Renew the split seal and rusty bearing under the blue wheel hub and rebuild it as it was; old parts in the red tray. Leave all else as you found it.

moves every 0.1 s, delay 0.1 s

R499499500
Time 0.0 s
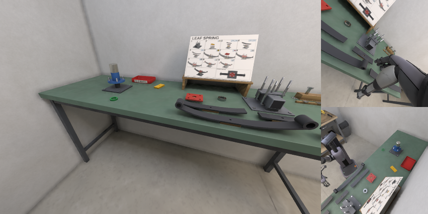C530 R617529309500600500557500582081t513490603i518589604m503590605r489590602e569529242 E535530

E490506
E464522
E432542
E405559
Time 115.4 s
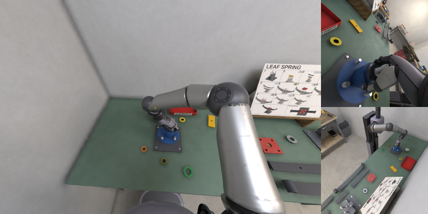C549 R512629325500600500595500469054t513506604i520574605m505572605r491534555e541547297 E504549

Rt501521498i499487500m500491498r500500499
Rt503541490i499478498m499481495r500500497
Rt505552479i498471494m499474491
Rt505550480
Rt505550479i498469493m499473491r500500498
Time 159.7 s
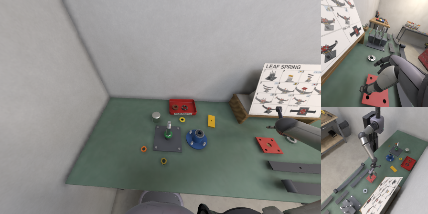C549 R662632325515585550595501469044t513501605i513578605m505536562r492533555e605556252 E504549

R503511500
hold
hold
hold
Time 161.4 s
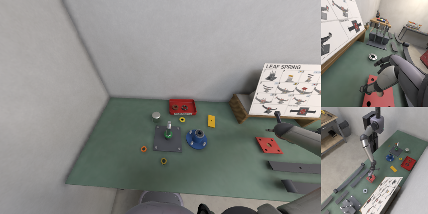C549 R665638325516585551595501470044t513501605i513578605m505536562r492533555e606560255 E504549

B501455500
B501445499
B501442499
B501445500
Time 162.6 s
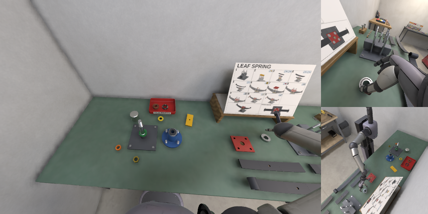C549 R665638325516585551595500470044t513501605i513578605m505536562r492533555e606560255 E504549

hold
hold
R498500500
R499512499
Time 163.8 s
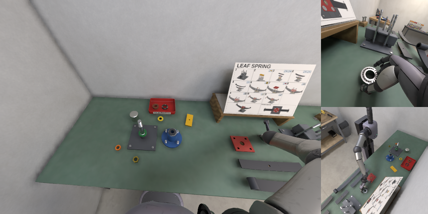C549 R665657325516585551595500470035t512506605i513571606m505536562r492533555e602571265 E504549

Rt500499500i500495500
Rt500499500i500497500
Rt500506500i501493499m500500498r500501499
Rt500513499i501488498m500500497r500500497
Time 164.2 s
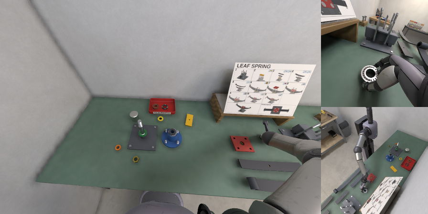C549 R665658325516585551595500470030t513508605i513566606m505537562r492534555e602571265 E504549

Rt500514499i501488498
Rt500516498i501486498m500500497r500500498
Rt501516498i502485498m500500497r500500498
Rr500500498
Rm500500497r500500498
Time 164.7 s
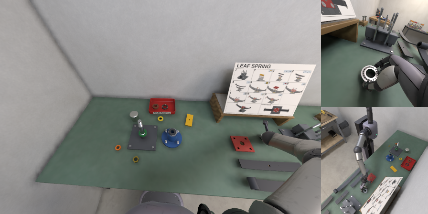C549 R665658325516585551595500470028t513510605i512565605m505537558r492534552e603571265 E504549

hold
Ri501485497m500500498r500500498
Rm500500498
hold
R499495499m500501498r500501498
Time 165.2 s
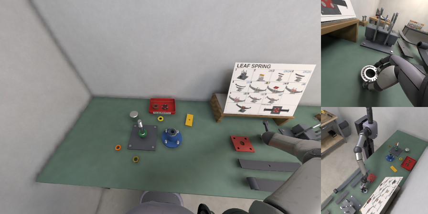C549 R665658325516585551595500470028t513510605i513565605m505537554r492534549e603571265 E504549

R499487500
R500471500
R499450499
R496432499r500501500
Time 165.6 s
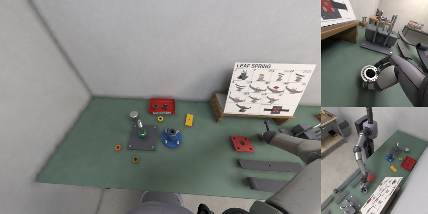C549 R665653325516585551595500470029t513510605i513565605m505538553r492535547e604566261 E504549

R490421499
R477421499
R459427500
R441440500e487452479
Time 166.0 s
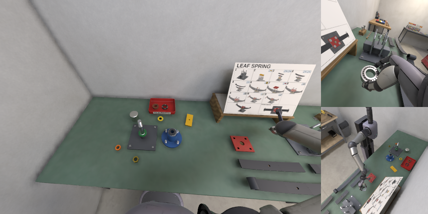C549 R661628325516585551595500470029t513510605i513565605m505538553r492535547e605552248 E504549

R426456500e474442498
R417471499e461438514
R412481499e460447519
R410487499
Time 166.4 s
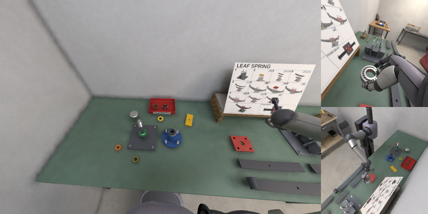C549 R638614325516584551595500470029t513510605i513565605m505538553r492536547e595533249 E504549

R409488499
R409488500
R409488500
R408488500e475487521
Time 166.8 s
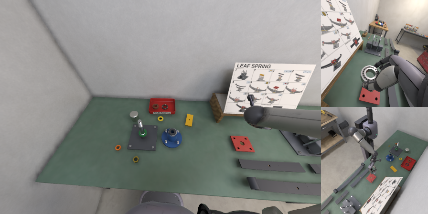C549 R608610325517584551595500469029t513510605i513565605m505538553r492536547e585524254 E504549

R408488500e472489524
R409488500
R409489500
R408489501
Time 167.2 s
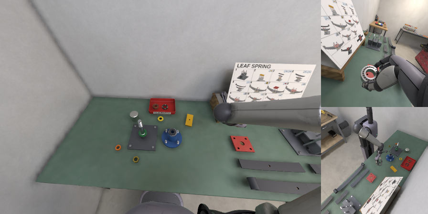C549 R583606324517584551595500469029t513510605i513565605m505538553r492536547e578521260 E504549

R407489501
R407489500
R407489500
R407490499
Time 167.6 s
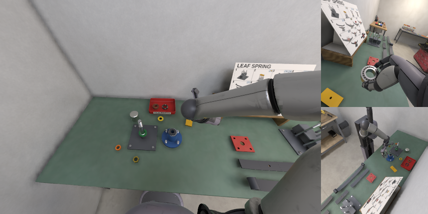C549 R550602324517584551595499469029t513510605i513565605m505538553r492536547e557518271 E504549

R406491499
R414495499
R430500499
R452504499
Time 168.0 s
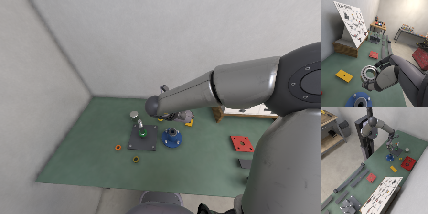C549 R524599324517584551595499469029t513510605i513565605m505538553r492536547e542519276 E504549

R474503499
R489502499
hold
hold
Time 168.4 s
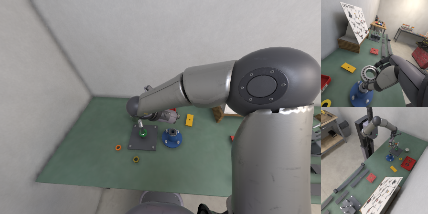C549 R512600324517585551595500469029t513510605i513565605m505538553r492536547e534521278 E504549

hold
hold
R499499499
hold
R499500499
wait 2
B500503500
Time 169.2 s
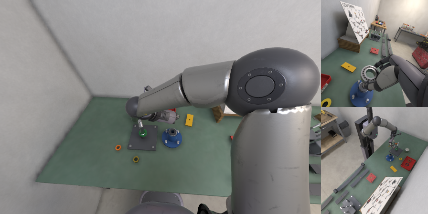C549 R512600324516585551595500470029t513510605i513565605m505538553r492536547e533522279 E504549

B500514500
B500529500
B499544500
B499554500
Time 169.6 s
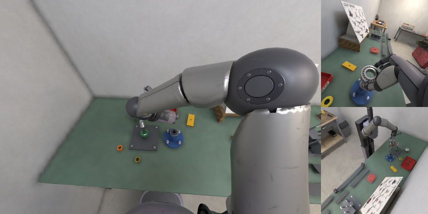C549 R511600324515585551595501470029t513510605i513565605m505538553r492536547e528522279 E504549

B499558500
B499555499
B499546499
B500534500
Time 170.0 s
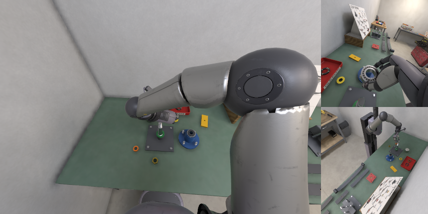C549 R512600324516585551595500470029t513510605i513565605m505538553r492536547e533522279 E504549

B500518500
R504499499t500515498r500501499
hold
hold
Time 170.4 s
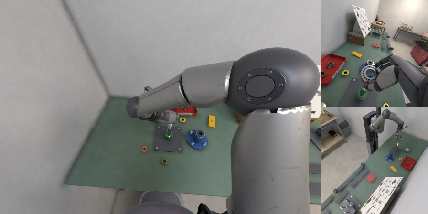C549 R512600324516585551595500470029t512510605i513565605m505538553r492536547e535521278 E504549

hold
hold
hold
hold
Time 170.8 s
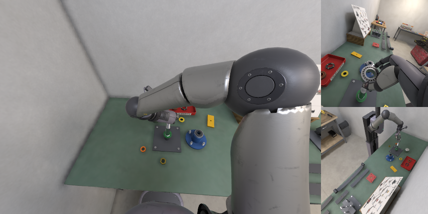C549 R512600324516585551595500470029t512510605i513565605m505538553r492536546e534522278 E504549

hold
R499508500
R497516500
R496524501
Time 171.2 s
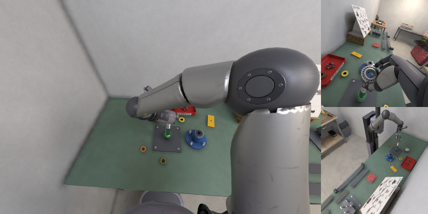C549 R512600324516585551595500470029t512510605i513565605m505538553r492536546e533522279 E504549

R497525501
R498519500
R499512500
R499514499
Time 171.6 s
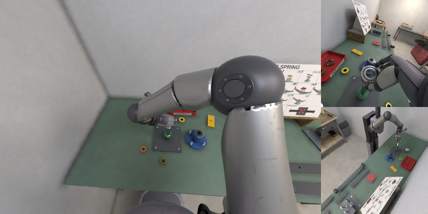C549 R511609324516585551595500470029t512510605i513565605m505538553r492536546e530526282 E504549

R500521499
R499529499
R500531499
R499527499
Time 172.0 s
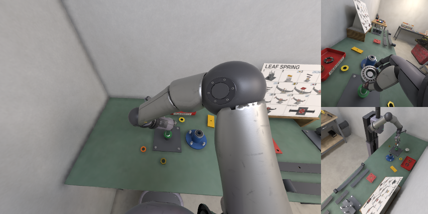C549 R511616324516585551595500470029t512510605i513565605m505538553r492536546e527530286 E504549

R500523499
R500525499t502516498e500520514
R500531499e500526517
R499541499e499534520
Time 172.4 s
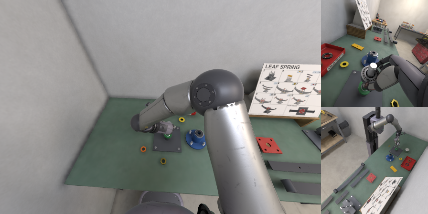C549 R511625324516585551595500470029t512510605i513565605m505538553r492536546e526537290 E504549

R499546499e498540521
R499541499e499536517
R499532499t501511499i501489499e502530513
R500518499t500504500i500496500e502519508
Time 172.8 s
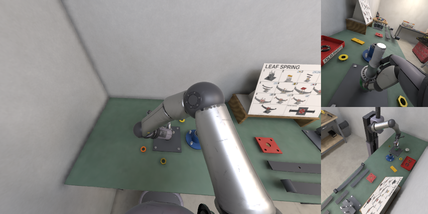C549 R511638324516585551595500469029t513510605i513565605m505538553r492536546e525547295 E504549

Rt500499500i500501500
Rt500497500i500502500
Rt500497500i500503500
Rt500496500i500504500
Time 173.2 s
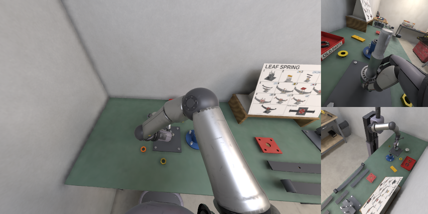C549 R511643324516584551595500470032t513508605i512568606m505538553r492536546e526551297 E504549

Rt500492500i500510500m500499504r500499504
Rt500494500m500498506r500497505
Rm500499507r500498506
Rm500500505r500499505
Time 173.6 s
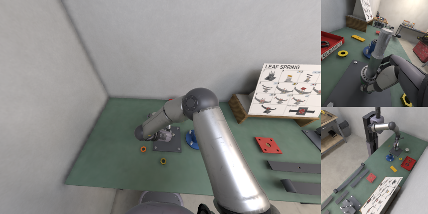C549 R511643324516585551595500470043t513501605i512577606m505536558r492534551e526551297 E504549

Rm500501504r500500504
hold
hold
Rr500500501
hold
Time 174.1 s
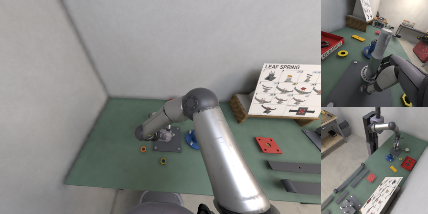C549 R511643324516585551595500470044t513500605i512578606m505537562r492534556e526551297 E504549

R500500499
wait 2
R500491500
R500481500
R500470500
R500463499
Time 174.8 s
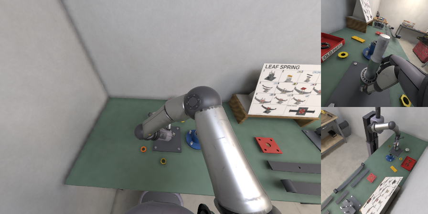C549 R511638324516585551595500470044t513500605i512578606m505537562r492534556e528548296 E504549

R500460499
R500458500
R499459500
R499458500
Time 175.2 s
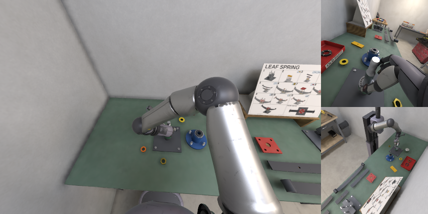C549 R511625324516585551595500470044t513500605i512578606m505537562r492534556e532539292 E504549

R500459499
R500459499
R500459500
R503461500499500500500t500497500i500504500
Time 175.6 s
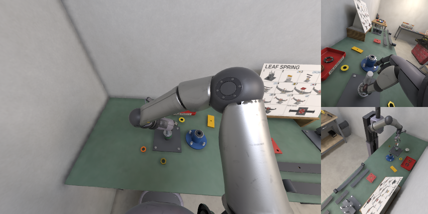C549 R511611324516585551595500470044t513500605i512578606m505537562r492534556e536532288 E504549

R519471500494500502500
R540484499489500503500t500497500
R562498499484500505500
R575509499482500506500
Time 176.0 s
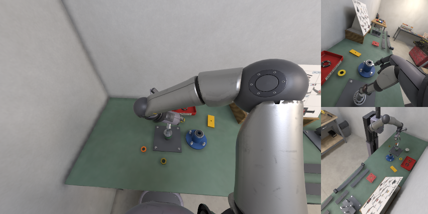C549 R522604324513590542595500470050t513497605i512582606m505537562r492534556e549528285 E504549

R579519498480500507500
R576529497479500507500
R565543498477500507500
R552553499477500507500
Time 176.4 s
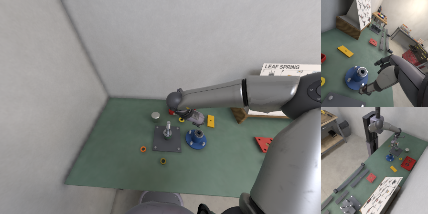C549 R547613323505598519595501470050t513497605i512582606m505537562r492534556e570533281 E504549

R534552500481500505500
R518543500487500504500
R506526500493500502500
hold
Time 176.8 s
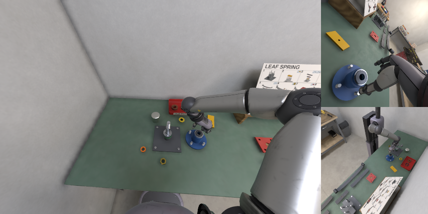C549 R555629323500600501595500470050t513497605i512582606m505537562r492534556e574542285 E504549

hold
R499500499
hold
hold
hold
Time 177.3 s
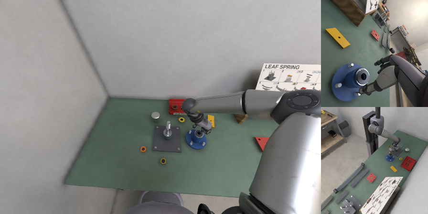C549 R556630323500600500595500470050t513497605i512582606m505537562r492534556e574543285 E504549

hold
R498499500
hold
hold
R498499499
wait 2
Rm500500501
Rt500498500i502502500m499500510
Rt500496499i505505499m499509527
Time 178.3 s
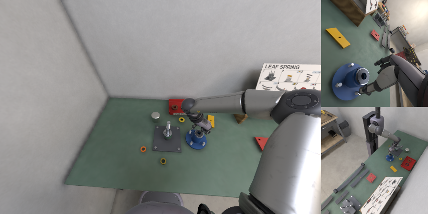C549 R555630323500600500595500470050t513497605i513582606m505536564r492534556e574543286 E504549

Rt500494499i506506499m499533540
Rt500494499i506505499m501550533
Rm501541516
Rm501526503
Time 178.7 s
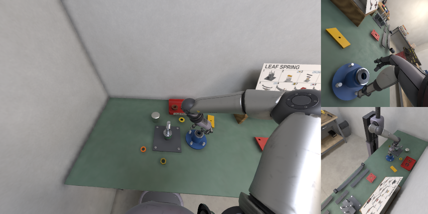C549 R555630323500600500595500470081t512490603i520589604m505579606r492534556e574543286 E504549

Rm500511499
hold
hold
R500507500t500507501i500495501m500495500
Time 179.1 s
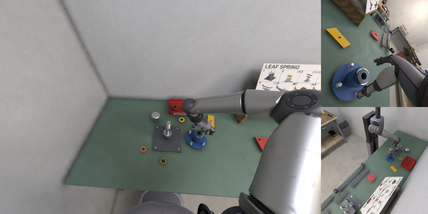C549 R555630323500600500595500470081t512490603i520589604m505590605r492534556e574543286 E504549

R500516500
R500524500i500494500m500495500
R500527500t500503501i500499500m500499500
R499527500t500509501i500496500m500496500r500500499
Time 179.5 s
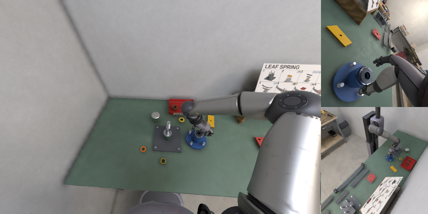C549 R556636323500600500595500470074t513497604i520582605m505584605r492534556e573546288 E504549

R499524500t500504500i500496500r500499500
R499516500i500495500m500495500r500499500
R499508499t500502499i500495500m500495500r500500501
Rt500504500i500495500m500495500
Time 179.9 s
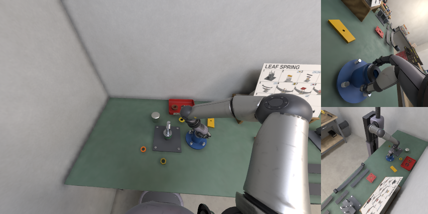C549 R556643323500600500595500470064t513501605i520577605m505579605r492533556e572550290 E504549

Rt500505500i500495500m500495500
Rt500505500i500495500m501495500
Rt500499500i500495500m501495500
Rt500499500i500499500m500495500
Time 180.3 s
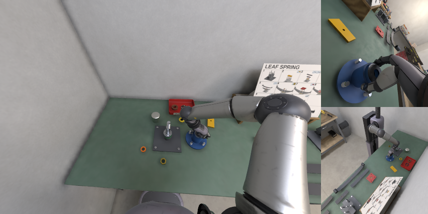C549 R556643323500600500595500470056t513505604i520573605m505573605r492534556e572550290 E504549

Rm500495500
Ri500501500m500495500
Rt500507500i500497500m500498500r500500499
Rt501522498i499489499m500491498r500500498
Rt502536493i499482498m499484496r500500497
Rt503539491i498480498m499481495
Rt503539489i498478496m499479494r500500498
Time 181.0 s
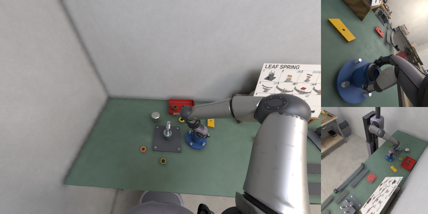C549 R556643323500600500595500470051t513507604i520571605m505569605r492534554e572550290 E504549

Rr500500498
Rr500500498
Rr500500498
hold
Rt503539489r500500498
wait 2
Rr500501498
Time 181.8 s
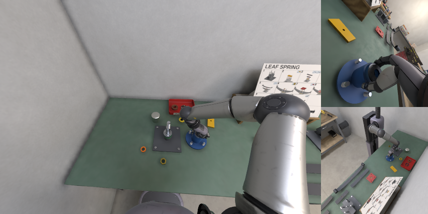C549 R556643323500600500595500470050t512507604i519571605m505569605r492534549e572550290 E504549

hold
hold
hold
Rr500501499
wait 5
R499498499
hold
hold
R499490499t504549482i499473495m500475492
R499481499t505551480i499472494m500474491
R499467499500499500500t505551479m500473490
